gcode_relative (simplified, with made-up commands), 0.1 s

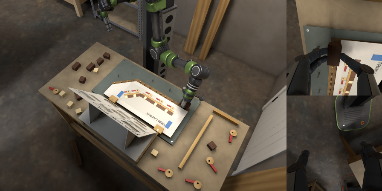R 182 -284 74, 0 0 -100, 4 100 0, 126, tips 0 -75 146, 12 74 147, -12 74 147. L 134 635 90, -2 -1 -100, 94 34 -2, 28, tips 0 22 144, 12 -23 146, -12 -23 146. Base. Camera 659 974 1094, -29 -44 -85, -83 56 -1

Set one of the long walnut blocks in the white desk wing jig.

T2 G91 G1 X0.1 Y0.6 Z-4.2 A0.0 B0.0 C0.0 S12.7
